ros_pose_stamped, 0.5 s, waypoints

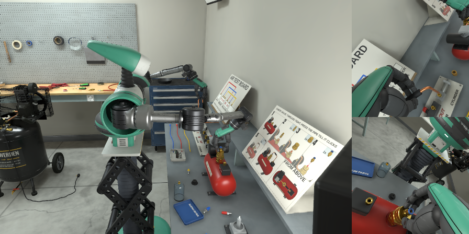R 487 -89 223, 0 1 -100, -99 13 0, 17, tips 15 30 124, 25 62 126, 6 61 125, -10 42 56, -22 42 51. L 443 350 372, 1 0 -100, -87 50 -1, 8, tips 15 -35 124, 24 -58 125, 6 -58 125, -10 -43 56, -22 -42 51. Base. Camera 184 -1119 818, 6 93 -37, 100 -6 0
right_pose: {position: {x: 0.4866, y: -0.0889, z: 0.2234}, orientation: {x: -0.659, y: 0.752, z: 0.003, w: 0.003}}
right_gripper: {position: 0.0166}
right_thumb: {thumb_x: 0.0154, thumb_y: 0.0301, thumb_z: 0.1244}
right_index: {index_x: 0.0247, index_y: 0.0619, index_z: 0.1260}
right_middle: {middle_x: 0.0057, middle_y: 0.0615, middle_z: 0.1250}
right_ring: {ring_x: -0.0103, ring_y: 0.0420, ring_z: 0.0562}
right_little: {little_x: -0.0221, little_y: 0.0420, little_z: 0.0507}
left_pose: {position: {x: 0.4428, y: 0.3505, z: 0.3724}, orientation: {x: -0.500, y: 0.866, z: -0.001, w: 0.003}}
left_gripper: {position: 0.0081}
left_thumb: {thumb_x: 0.0152, thumb_y: -0.0349, thumb_z: 0.1236}
left_index: {index_x: 0.0238, index_y: -0.0580, index_z: 0.1253}
left_middle: {middle_x: 0.0060, middle_y: -0.0579, middle_z: 0.1251}
left_ring: {ring_x: -0.0101, ring_y: -0.0431, ring_z: 0.0558}
left_little: {little_x: -0.0222, little_y: -0.0422, little_z: 0.0506}
base: {forward: 0.0000, left: 0.0000, turn_left: 0.000}

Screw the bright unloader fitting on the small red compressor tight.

right_pose: {position: {x: 0.4857, y: -0.0886, z: 0.2231}, orientation: {x: -0.972, y: 0.236, z: 0.003, w: 0.002}}
right_gripper: {position: 0.0244}
right_thumb: {thumb_x: 0.0155, thumb_y: 0.0274, thumb_z: 0.1244}
right_index: {index_x: 0.0238, index_y: 0.0669, index_z: 0.1252}
right_middle: {middle_x: 0.0067, middle_y: 0.0662, middle_z: 0.1251}
right_ring: {ring_x: -0.0102, ring_y: 0.0404, ring_z: 0.0651}
right_little: {little_x: -0.0218, little_y: 0.0402, little_z: 0.0579}
left_pose: {position: {x: 0.4428, y: 0.3510, z: 0.3723}, orientation: {x: -0.500, y: 0.866, z: -0.002, w: 0.003}}
left_gripper: {position: 0.0000}
left_thumb: {thumb_x: 0.0157, thumb_y: -0.0468, thumb_z: 0.1196}
left_index: {index_x: 0.0224, index_y: -0.0517, index_z: 0.1226}
left_middle: {middle_x: 0.0063, middle_y: -0.0526, middle_z: 0.1228}
left_ring: {ring_x: -0.0102, ring_y: -0.0432, ring_z: 0.0557}
left_little: {little_x: -0.0218, little_y: -0.0423, little_z: 0.0507}
base: {forward: -0.0001, left: -0.0001, turn_left: 0.000}
